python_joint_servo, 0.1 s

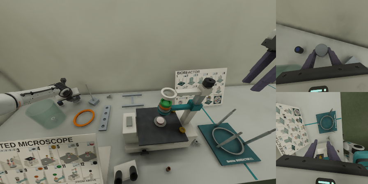R joints 143 58 -130 84 114 -101 120, 450 -420 1152, 0 0 -100, -98 19 0, 42. L joints 78 48 -109 53 66 -39 61, 658 541 814, 47 33 -82, 56 -83 -1, 50. Torso joints 387. Base. Head 2 42. Camera 154 3 1363, 74 3 -67, 4 -100 0
right.servo_j([2.500, 1.013, -2.262, 1.460, 1.997, -1.760, 2.088])
right.gripper.move(0.042)
left.servo_j([1.360, 0.833, -1.902, 0.929, 1.152, -0.689, 1.063])
left.gripper.move(0.050)
torso.move(0.387)
base.move(0.000, 0.000, 0.000)
head.move(0.038, 0.735)

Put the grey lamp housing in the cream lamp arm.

right.servo_j([2.501, 1.014, -2.262, 1.461, 1.996, -1.760, 2.088])
left.servo_j([1.426, 0.891, -1.883, 1.040, 1.151, -0.760, 1.036])
left.gripper.move(0.042)
